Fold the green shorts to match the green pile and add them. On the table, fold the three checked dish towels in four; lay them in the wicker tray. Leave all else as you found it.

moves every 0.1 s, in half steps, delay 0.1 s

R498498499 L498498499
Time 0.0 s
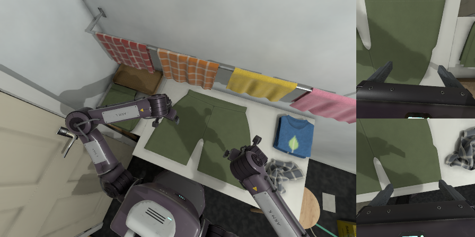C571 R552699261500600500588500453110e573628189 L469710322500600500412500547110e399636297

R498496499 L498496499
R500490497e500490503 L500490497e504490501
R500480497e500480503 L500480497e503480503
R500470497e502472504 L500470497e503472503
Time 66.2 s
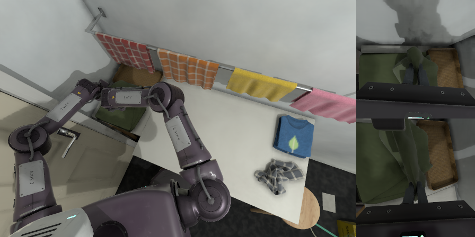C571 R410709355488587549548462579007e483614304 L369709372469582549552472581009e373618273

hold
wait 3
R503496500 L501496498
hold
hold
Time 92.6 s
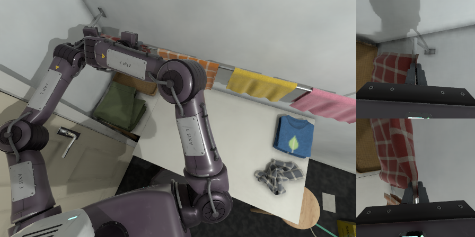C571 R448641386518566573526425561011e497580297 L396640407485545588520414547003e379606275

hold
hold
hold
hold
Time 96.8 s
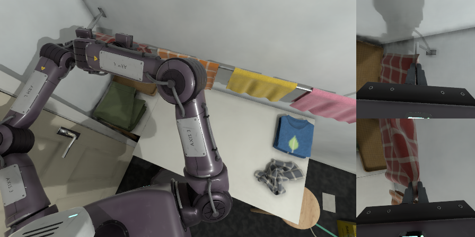C571 R444636378517567572526427563009e497576295 L392637399487550586522417552002e370601270

R490488454493500502500e486474477 L490486454489504501500
R490490454495500503500e488474477 L490488454489504501500
R492492451495500503500e490476478 L491490452490504499500
R494494452496500502500e488478477 L493494454490506499500
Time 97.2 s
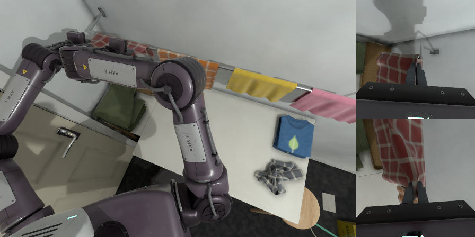C571 R441633368516570569527430565009e496570290 L389634389489556582524422557002e362598265

R494498452494500500500e487480475 L495498454489506501500
R495500454493502502500e486480477 L495500454489504501500
R498502453493502502500e489482480 L497504452490504499500
R501506453493502499500e493488483 L500508452490504499500
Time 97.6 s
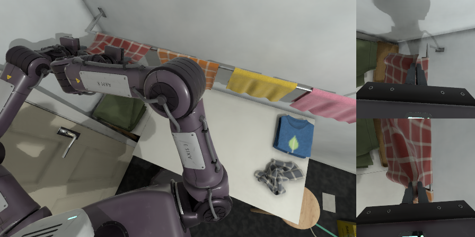C571 R439633358515573566529433568009e495564284 L387633379492562578526426562002e357596260

R502510452493502499500e495490485 L504510453490504499500
R505512451493502502500e497486482 L507510453490504499500
R508514451493502502500e501490487 L507512450490504499500
R511516451493502499500e504496495 L509516450490504499500
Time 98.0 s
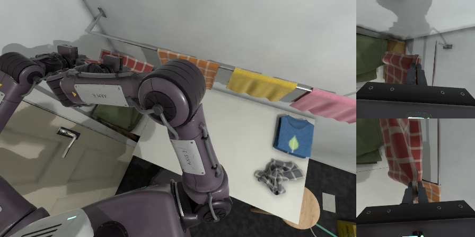C571 R439635348516577562530436571009e495560279 L387636369495568573528431566002e352596255

R512520450493502499500e502494491 L511520451490504499500
R514524451493502502500e502488486 L514524451490504499500
R514526451493502502500e504492493 L515526449490504499500
R515526452492502501500e506500502 L516526451490504499500
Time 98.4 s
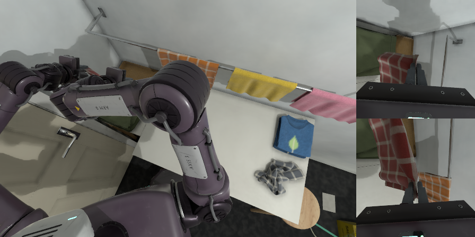C571 R441639339517579559531439573009e496557276 L389640360497572569529435570002e348597251

R514522459e503504505 L514522462493504499500
R512516474497500500500e502504507 L511516475494502500500
R506508487497500500500e498504506 L506508487497502500500
R504502495e496504505
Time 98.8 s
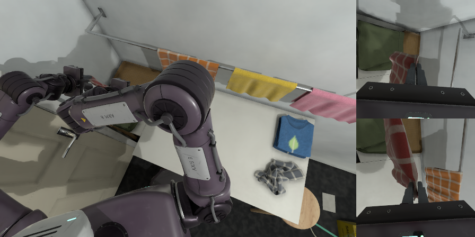C571 R443645329517582555532443576009e498557276 L391645350500577564531439573002e345598249

Re497504503 L503498497
hold
hold
hold
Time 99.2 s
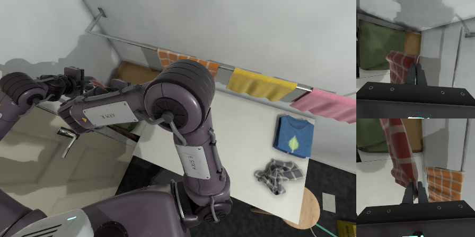C571 R443645329517582554532444576009e498557276 L391646350500577564531439573002e345598248

L504498501
L505496504
hold
hold
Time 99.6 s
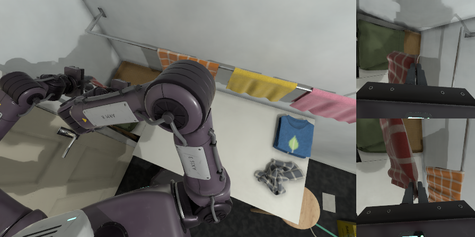C571 R444645329517582554532443576009e498557276 L392646350500577564531439573002e345598249

hold
hold
hold
hold
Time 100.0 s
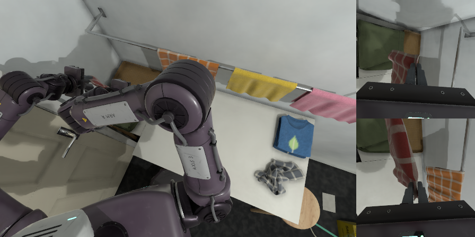C571 R444645329517582554532444576009e498557276 L392645350500577564531439573002e345598249

hold
hold
hold
hold
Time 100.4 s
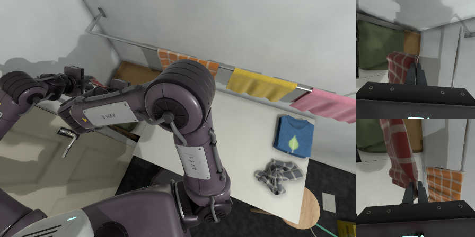C571 R444645329517582554532444576009e498557276 L392645350500577564531439573002e345598249

hold
hold
hold
hold
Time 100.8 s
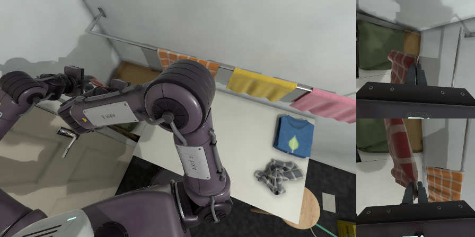C571 R444645329517582554532444576009e498557276 L392645350500577564531439573002e345598249

hold
hold
hold
hold
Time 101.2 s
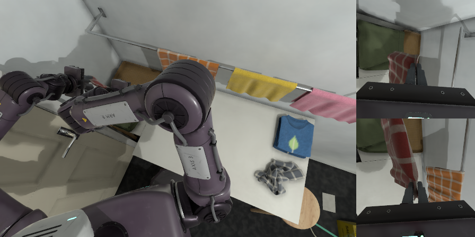C571 R444645329517582554532444576009e498557276 L392646350500577564531439573002e345598249

hold
hold
hold
hold
